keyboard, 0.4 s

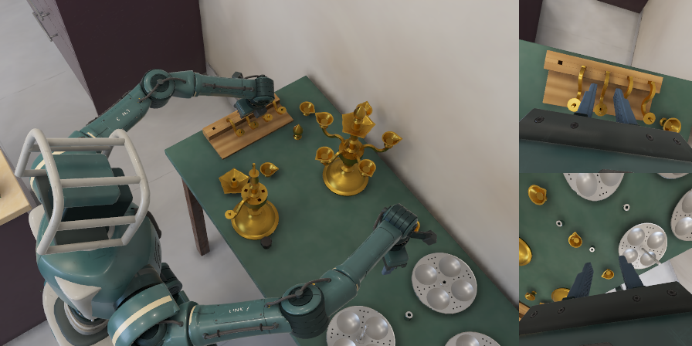R 299 1417 605, 0 100 -1, 20 -1 -98, 46. L -40 1552 1161, -22 91 34, 83 0 55, 30. Base. Camera 2403, 0 86 52, 100 0 0

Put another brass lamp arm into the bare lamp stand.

L> d2 f33 w1 x10
